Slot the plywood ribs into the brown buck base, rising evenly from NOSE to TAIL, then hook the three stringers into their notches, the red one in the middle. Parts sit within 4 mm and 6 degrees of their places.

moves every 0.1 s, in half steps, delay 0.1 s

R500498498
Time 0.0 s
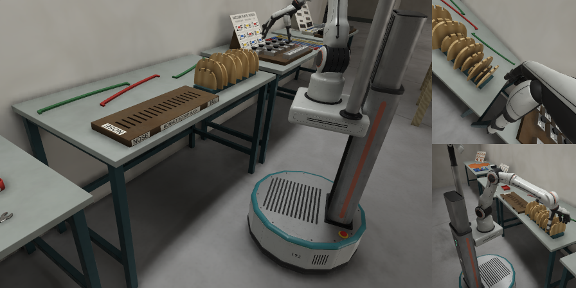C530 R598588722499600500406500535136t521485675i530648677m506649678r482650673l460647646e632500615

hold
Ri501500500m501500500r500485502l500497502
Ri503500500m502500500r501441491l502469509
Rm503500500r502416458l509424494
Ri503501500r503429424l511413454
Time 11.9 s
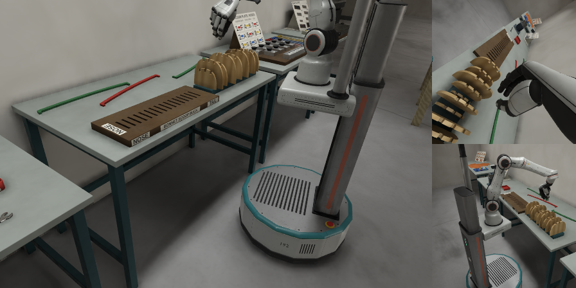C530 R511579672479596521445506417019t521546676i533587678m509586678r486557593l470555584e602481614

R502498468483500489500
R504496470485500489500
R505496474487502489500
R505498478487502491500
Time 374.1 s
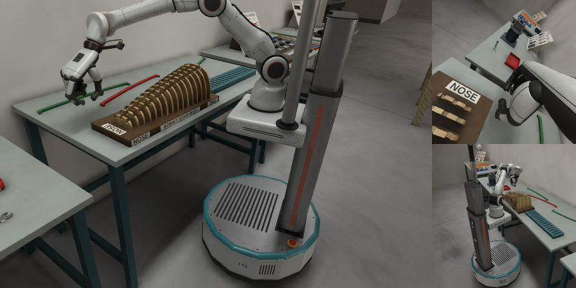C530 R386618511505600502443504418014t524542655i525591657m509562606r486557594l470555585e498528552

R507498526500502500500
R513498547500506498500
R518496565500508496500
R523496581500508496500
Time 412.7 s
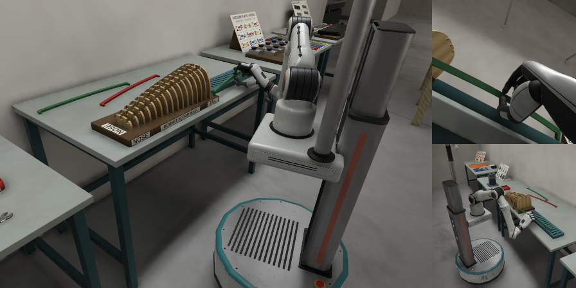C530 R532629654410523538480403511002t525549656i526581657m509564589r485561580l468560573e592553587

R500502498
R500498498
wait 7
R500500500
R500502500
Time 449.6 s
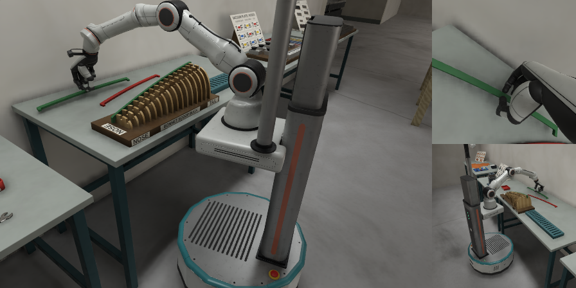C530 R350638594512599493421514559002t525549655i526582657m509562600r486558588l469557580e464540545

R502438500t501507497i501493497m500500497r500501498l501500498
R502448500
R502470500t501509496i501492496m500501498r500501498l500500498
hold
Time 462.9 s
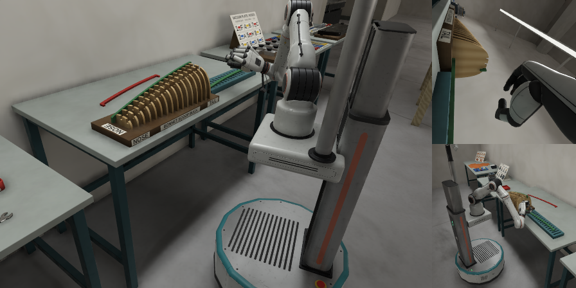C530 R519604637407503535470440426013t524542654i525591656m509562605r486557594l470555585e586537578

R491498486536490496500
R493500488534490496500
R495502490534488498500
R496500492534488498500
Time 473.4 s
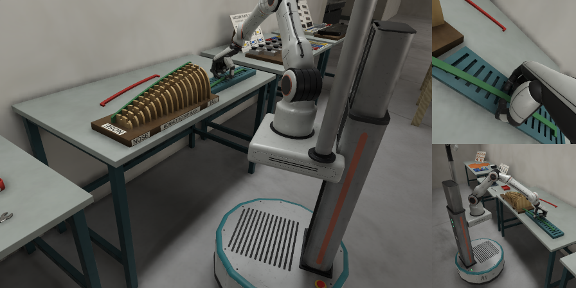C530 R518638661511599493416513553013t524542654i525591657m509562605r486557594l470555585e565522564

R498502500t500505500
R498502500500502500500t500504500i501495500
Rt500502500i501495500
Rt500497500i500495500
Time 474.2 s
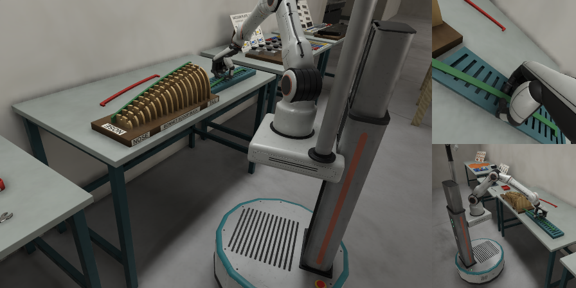C530 R517639661511599493416513553006t524543654i526580657m509561605r486557594l470555585e565522564

Ri500495500
hold
Rt500506499i500498499
Rt501512497i501494496m500500496r500500496l501501497
Rt501513496i501493495l501501496
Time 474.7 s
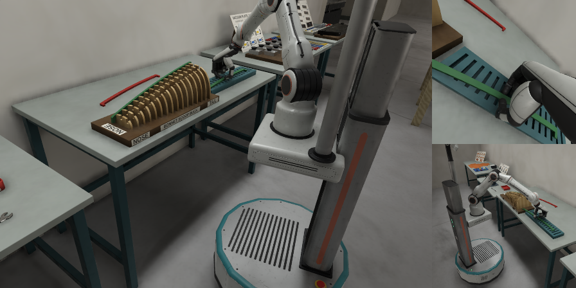C530 R517639661511599493416513553005t524543655i526577657m509561605r486557594l470555585e565522564

Rt501509497i501494496m500500495r500500496
Rt501507498m500500495r499500496l500500496
Rr499501496l500501497
Rm500501497
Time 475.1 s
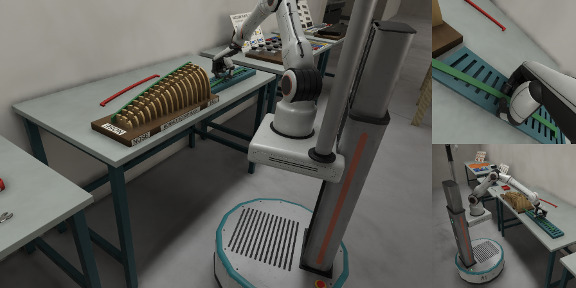C530 R517639661511599493416513553003t524545654i526578657m509562599r486557589l470556580e565522564

hold
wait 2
R500494498
R500486498
R500476498t501508497i501493496m500500499r500501498l500500499
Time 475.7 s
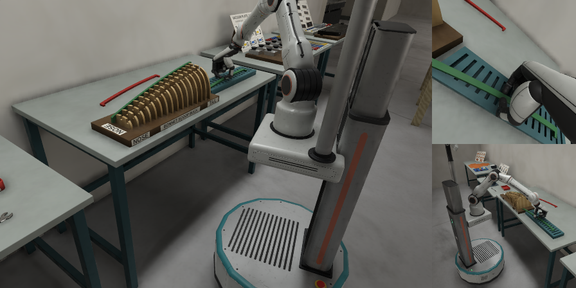C530 R517638661511599493416514553004t524545655i526578657m509563596r486558586l470557578e565522564

R500470498i501492496m500500497r500501497l500501497
R502470498t501507497i501493497m500500496r500501496
R502468498t501508496i501493496m500500496r500501496l501501497
R500468498t501508497m500501496r500501497l500501497
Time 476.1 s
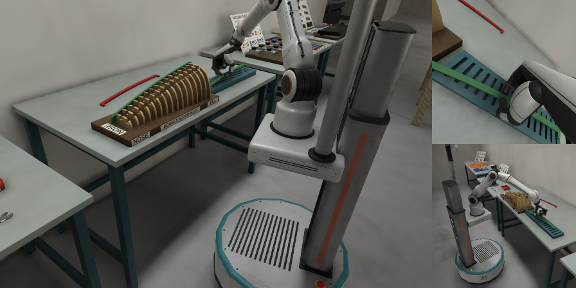C530 R517633661511599493416513553004t524545655i526578657m509563594r486559584l469558576e565521562

R500472498i501494496r500501497
R500482498m500501498r500502498
R500490498
hold
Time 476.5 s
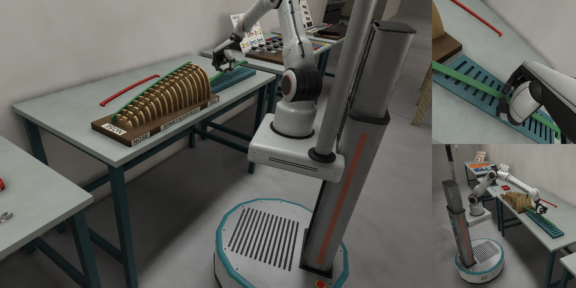C530 R517628661511599493417513553004t524545655i526578657m509564590r486560580l469559573e566519561

hold
hold
R502486496
R502472494
R503460488496504500500t501508496i501493496
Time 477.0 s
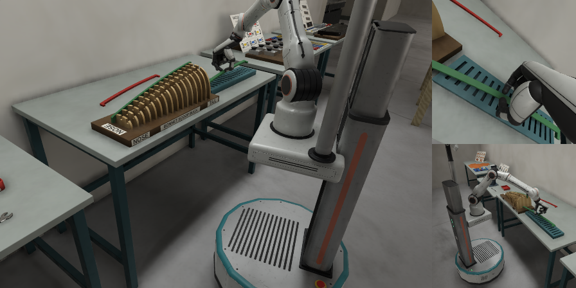C530 R517627661511599493416513553004t524545655i526578657m509564589r486561580l469559573e566519560

R505458480490508501500i501494497
R505464474484512501500i501493496
R502468468480516499500t501510496i502492496
R504470462476520499500t501511495i502490495
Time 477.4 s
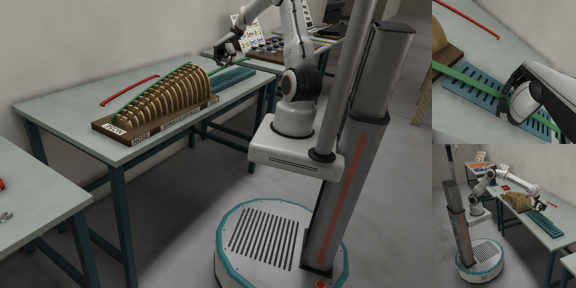C530 R518619657510598486420516557004t524545655i526578657m509564589r486561580l469559573e567516557

R504468456472522502500t501513494i502489494
R504468456470522502500t502514493i502487493
R501468454468524500500t504516493i503486492
R499472452470524500500
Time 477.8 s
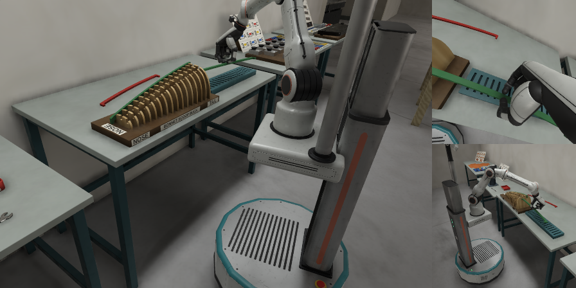C530 R519611647505593463431529566004t522546655i526578657m509564589r486561580l469559573e568515556

R497474452470526498500
R497478454470526498500t505515493
R498480458470524496500
R498482458470524496500
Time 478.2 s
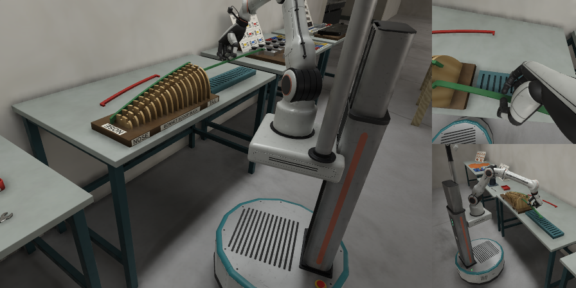C530 R520605638497583444445545570003t522547655i528578657m509564589r486561580l469559573e569514555

R496482458470524496500
R496484458470524496500
R494486460470524494500
R490490463470524494500
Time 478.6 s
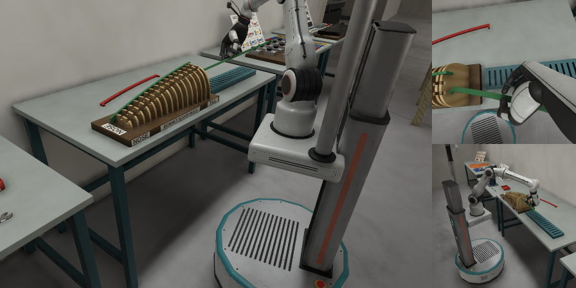C530 R520601631489572431458559569003t521546655i528578657m509564589r486561580l469559572e569514555

R496492470472524494500t502510497i501492497
R499492478472524494500t500498503i498504504m499498516r500496514l501496512
R497494486482514497500t500501503
Rt500503502l501498510
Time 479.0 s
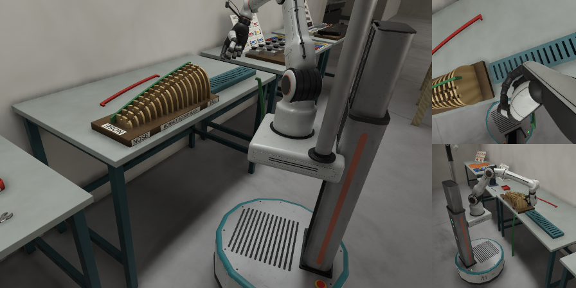C530 R518598624478557421474575561000t525555653i530570654m509563592r486560582l469558575e569515556

Rt500505501i499501501
R500498498500500500500t500505500
Rt501503498i501496498m500500497r500500497l501501498
Rt500502498i500496498m500500496r500500496l501500496
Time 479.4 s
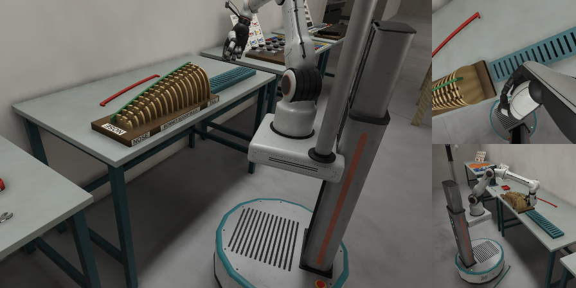C530 R517598623476555420475577559000t524557655i527575657m509562605r486557594l470556585e569515557

Rm500500495r500500496l501500496
Rr500500497
R514502503502502500500t501500499i500501499
R531506510504506498500t500493500i499509500m500500502r500500502l500500502
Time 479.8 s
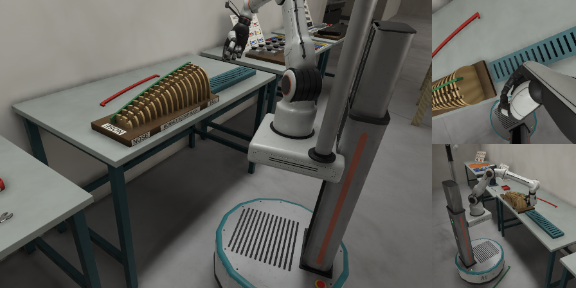C530 R517598623476555420475577559000t524556655i527574656m509562600r486557589l470556581e569515557

R549512519504508496500t500487501i498516500m500500503
R561516525506510496500t500486501i498516501r500500503l500500503
R574520532508514494500t500491500m499500503r500500503l500500503
R584522535508516494500m500500503
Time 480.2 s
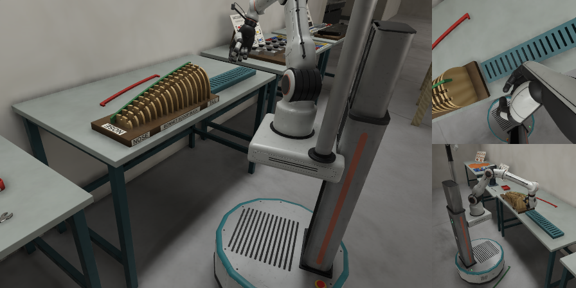C530 R527601628473558423481575563008t524545655i525588656m509562602r486557591l470556583e573515557

R594526535508516494500
R596526533508516492500
R594522529508516492500
R596522527510516491500t500501500
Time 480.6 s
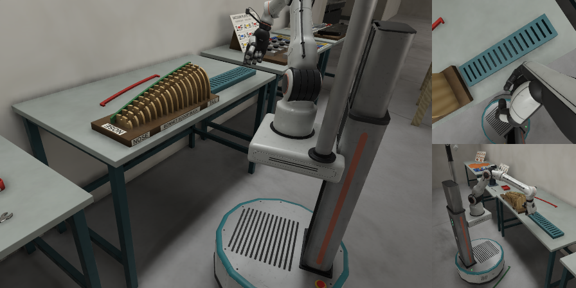C530 R549607638466563431494572569014t524541655i525592657m509562605r486557593l470556585e581516559

R599524523509516489500
R597522519507516490500
R599522517507516490500
R601524512507516490500
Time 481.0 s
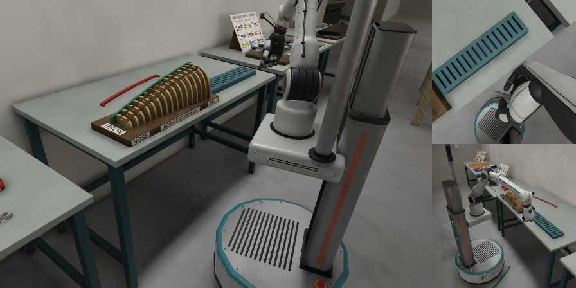C530 R571613644462569439508568573014t524542655i525592657m509562605r486557593l470556585e588516559

R601522508508516492500
R602520504507516490500
R602520500507516490500
R598520499505514490500
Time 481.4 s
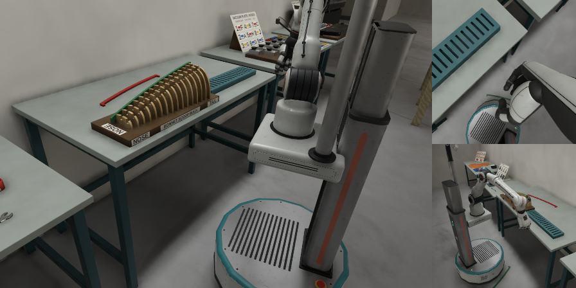C530 R591618647459574447520564574013t524542655i525592657m509562605r486557593l470556585e593517558

R600518494505514490500
R600518492507514490500
R599518486507516490500
R597516483505516490500
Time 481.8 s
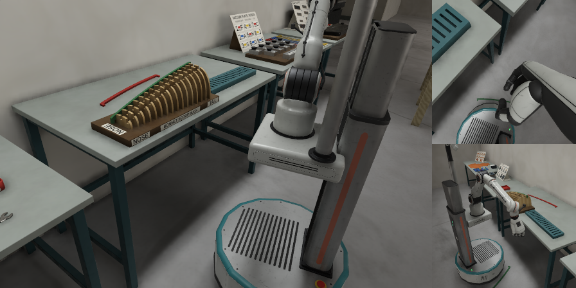C530 R614623647458579455532559574013t524542655i525592657m509562605r486557593l470556585e601517557

R593514483503514490500
R585514483503512490500
R569514484504510492500
R551510487504508494500
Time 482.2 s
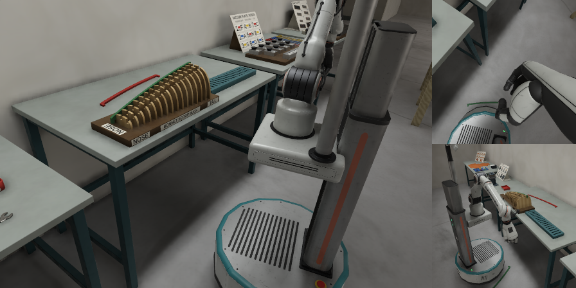C530 R635627644459583462544555571013t524542655i525592657m509562605r486557593l470556585e607518555

R532504492502504494500
hold
R498498500500500498500
hold
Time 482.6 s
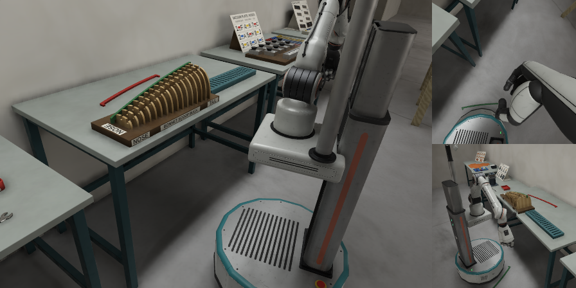C530 R643629643460584465548552570013t524542655i525592657m509562605r486557593l470556585e609519555

hold
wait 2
R496498500
hold
hold
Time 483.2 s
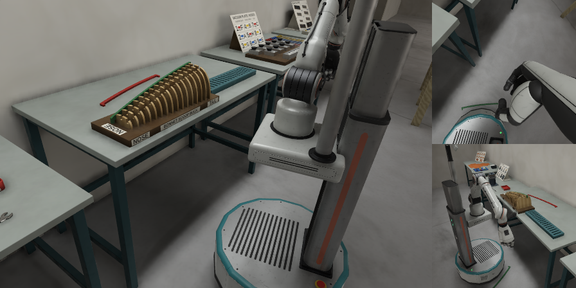C530 R642629643460585465549552570013t524542655i525592657m509562605r486557593l470556585e609519555

R498500498
hold
R502506500500500498500
R506516500502500496500
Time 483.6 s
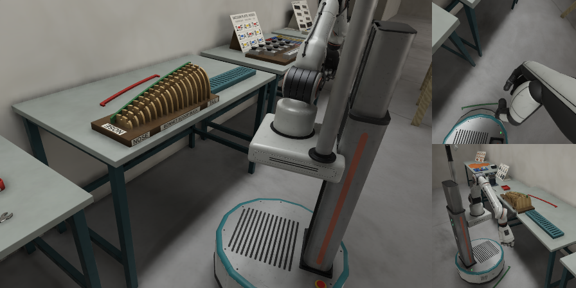C530 R642629643460585465549552570013t524542655i525592657m509562605r486557593l470556585e609519555

R512528499502498496500
R518540501502498494500
R522550503501496490500
R524560501501496488500
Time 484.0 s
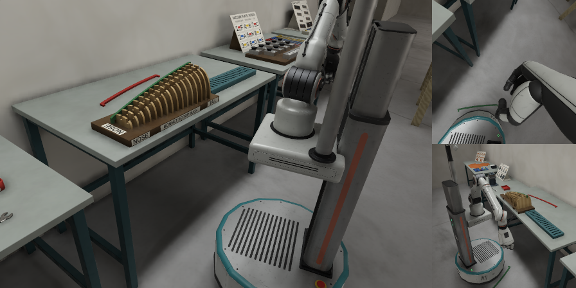C530 R645635643463586465550550571013t524542655i525592657m509562605r486557593l470556585e611521557

R526570501503496488500
R528578500505494488500
R530586500505492486500
R528592500505492486500
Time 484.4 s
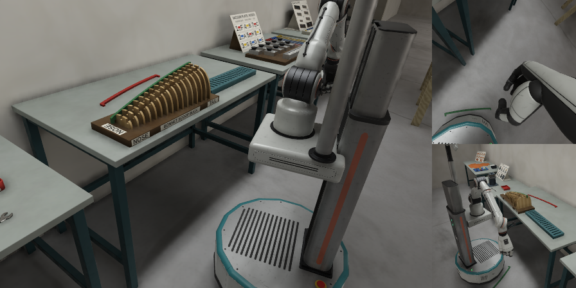C530 R652651644471589465550545574013t524542655i525592657m509562605r486557593l470556585e614526561

R526598499507492484500
R524600495509490483500
R520602493509488485500
R516606493509488485500
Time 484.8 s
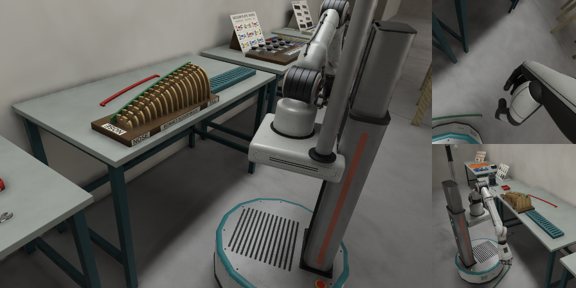C530 R660675644485593467549536579013t524542655i525592657m509562605r486557593l470556585e619537568

R510606491511488485500
R501604488513486487500
R495602486513484489500
R489598485514484491500
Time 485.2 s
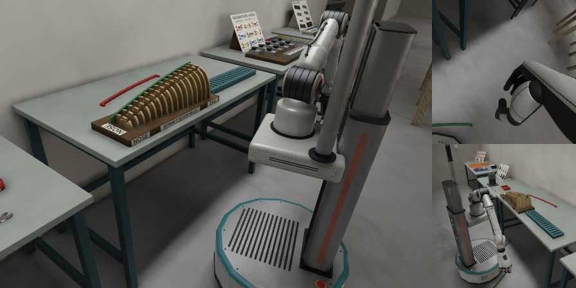C530 R663696642495596471544528585013t524542655i525592657m509562605r486557594l470556585e622546572

R481592483516484493500
R475588481516486495500
R471584480516486497500
R465576478516484499500
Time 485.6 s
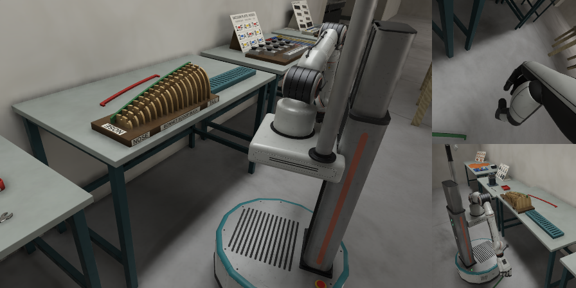C530 R659719639503598481533517593013t524542655i525592657m509562605r486557594l470556585e626560577

R457572474514484499500
R455564476514486501500
R455556476514488503500
R457548476512490503500
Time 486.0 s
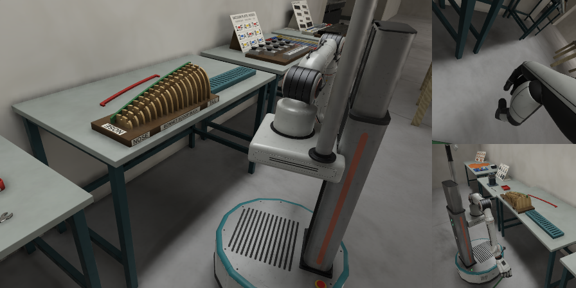C530 R651733635504599490523508597013t524542655i525592657m509562605r486557594l470556585e628569578

R457544476512490503500
R461534480510492503500
R465528480508492504500
R471522484508494504500
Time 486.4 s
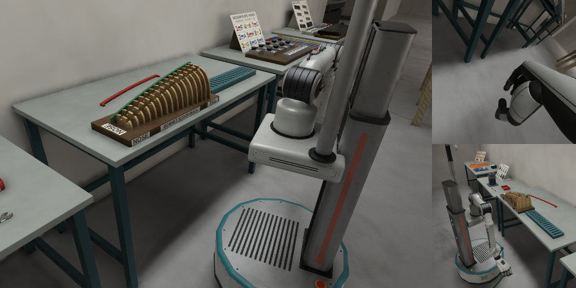C530 R642743631503600499516501599013t524542655i525592657m509562605r486557594l470556585e629577579

R477516485506496504500
R483510491504496504500
R490506495
hold
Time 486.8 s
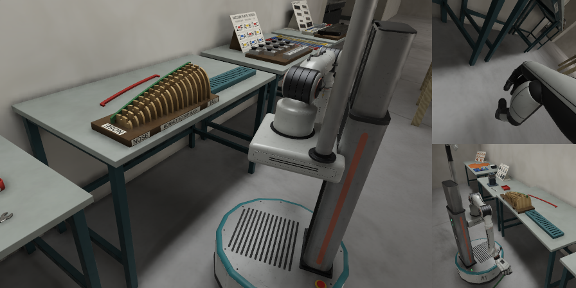C530 R637747628500600503511497599013t524542655i525592657m509562605r486557594l470556585e630582579

R498498500
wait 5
R500498500
hold
hold
hold
B501503500
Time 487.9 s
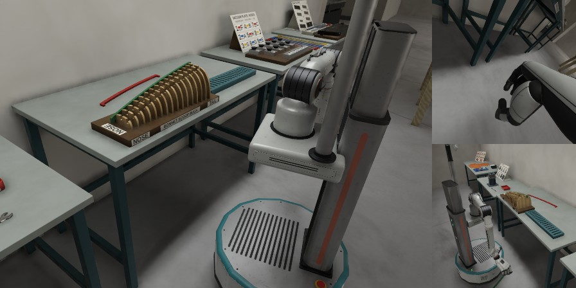C530 R637747628500600503512497599013t524542655i525592657m509562605r486557594l470556585e630582579

B503512500
B506525500
B509537500
B512548500
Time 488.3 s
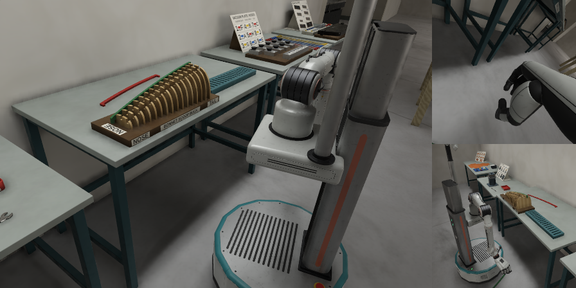C530 R634747624500600503511497599013t524542655i525592657m509562605r486557594l470556585e627582574

B514555500
B514557500
B514557500
B513552500
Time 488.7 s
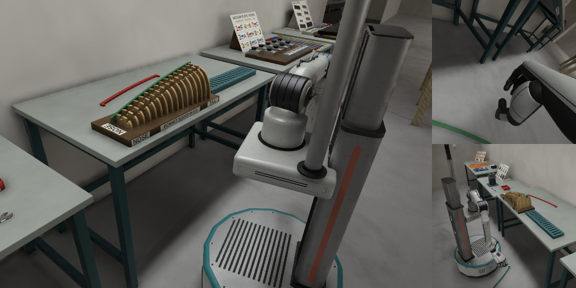C530 R618747601500600503512497599013t524542655i525592657m509562605r486557594l470556585e609582549

B512546500
B509535500
B505522499
hold
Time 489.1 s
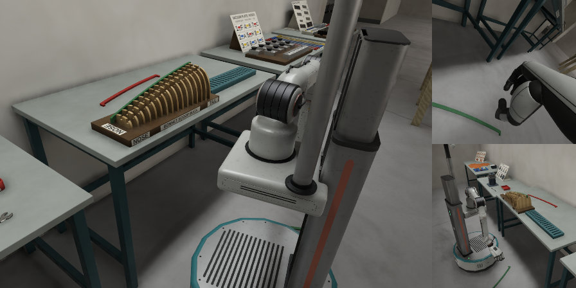C530 R608747587500600504512496599013t524542655i525592657m509562605r486557594l470556585e601582537

hold
hold
hold
hold
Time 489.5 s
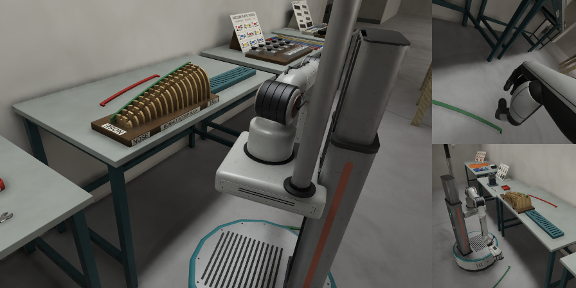C530 R607747585500600503512497599013t524542655i525592657m509562605r486557594l470556585e600582536

R500500500
R500508500e500510500
R498516498e500518500
R498524498e500526500
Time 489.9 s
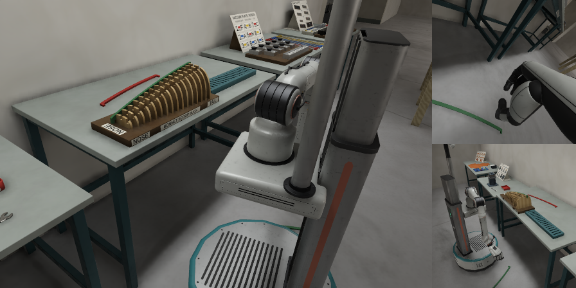C530 R608748585500600503512497599013t524542655i525592657m509562605r486557594l470556585e600583536

R500532500e500536500
R498542500e500544500
R498548498e500550500
R500556500e500558500
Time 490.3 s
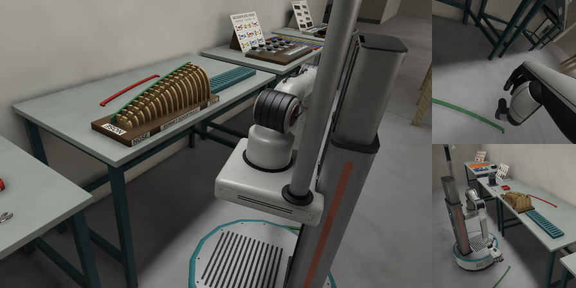C530 R607757585500600503512497599013t524542655i525592657m509562605r486557594l470556585e600594536

R500550500e500552500
R500542498e500544500
R500542500e500544500
R500540500e500542500
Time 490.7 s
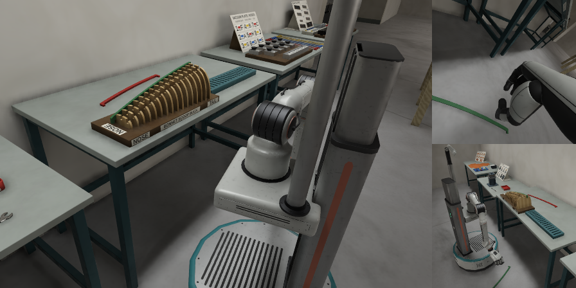C530 R607767585500600503512497599013t524542655i525592657m509562605r486557594l470556585e600602536

R498536500e500538500
R498536500e500538500
R498536498e500538500
R500536500e500538500
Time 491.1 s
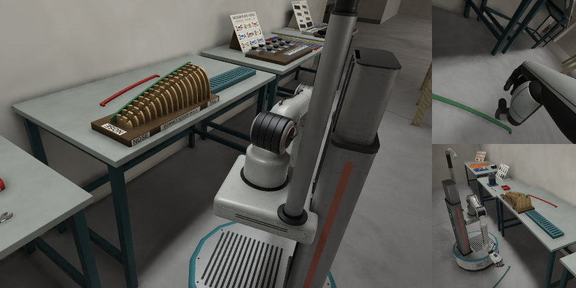C530 R607776585500600503512497599013t524542655i525592657m509562605r486557594l470556585e600611536

R500540500e500542500
R500538500e500540500
R500534500e500536500
R500534500e500536500
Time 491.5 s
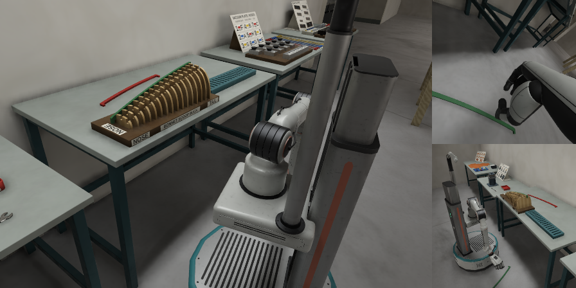C530 R607786585500600503512497599013t524542655i525592657m509562605r486557594l470556585e600622536

R498534498e500536500
R498536498e500538500
R500538500e500540500
R500538500e500540500
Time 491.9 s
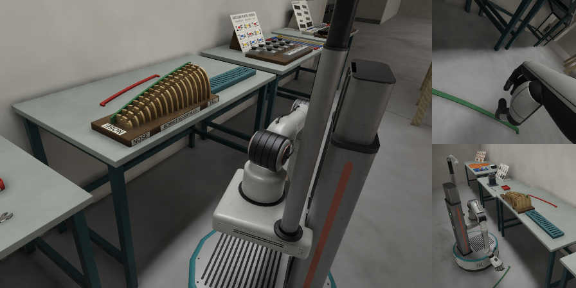C530 R607793585500600503512497599013t524542655i525592657m509562605r486557594l470556585e600628536

R500536500e500538500
R500534500e500536500
R500532500e500534500
R500532500e500534500
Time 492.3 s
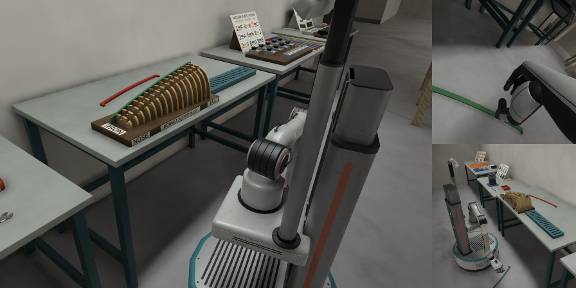C530 R607801585500600503512497599013t524542655i525592657m509562605r486557594l470556585e600636536

R498532498e500534500
R498528500e500532500
R500522500e498524500
R500514500
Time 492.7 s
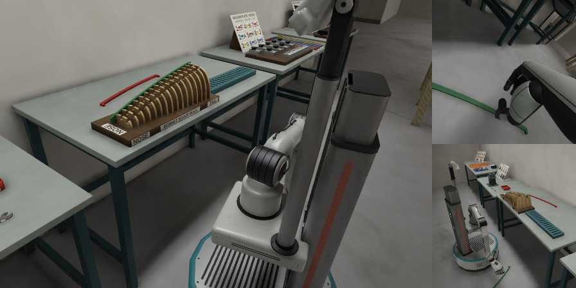C530 R607808585500600503512497599013t524542655i525592657m509562605r486557594l470556585e600643536

R500506500
hold
hold
hold
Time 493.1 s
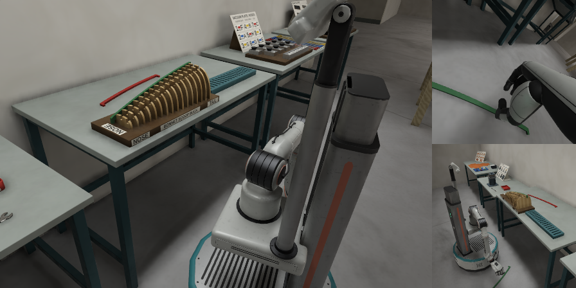C530 R607810585500600503512497599013t524542655i525592657m509562605r486557594l470556585e600645536

R498518498
R498538498
R496554498
R496562498502500498500
